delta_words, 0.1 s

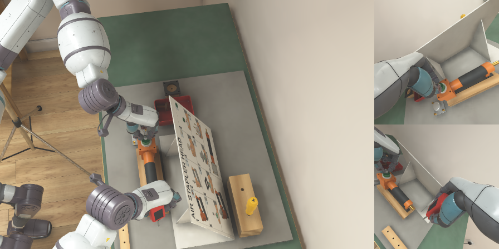R -66 1194 421, 0 100 1, 87 -1 50, 35, tips 23 28 153, 30 84 155, 6 84 154. L -112 1277 694, 1 100 -1, -98 1 -17, 1, tips 22 -42 153, 24 -71 156, 9 -55 83. Base. Camera 1465, 2 87 50, 100 -2 0

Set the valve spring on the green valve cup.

R up 1 close 15t503538487i499476492m501487495 L down 6 tipaway 0 close 1t501493498i501507498m500500500 B500500500
